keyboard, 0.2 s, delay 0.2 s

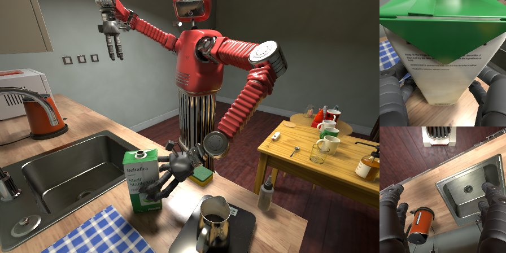R -365 73 944, 0 100 0, 42 0 -91, 126, tips 18 -74 147, 18 74 147, -18 74 147, -18 -74 147. L -132 391 413, -88 45 -14, -16 0 99, 69, tips 18 43 146, 18 -42 147, -18 -41 146, -18 42 147. Camera 483, -1 44 90, 100 1 0

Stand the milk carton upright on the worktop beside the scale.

L> z32 thumb 0 7 0 index 0 -7 0 middle 0 -7 0 ring 0 7 0
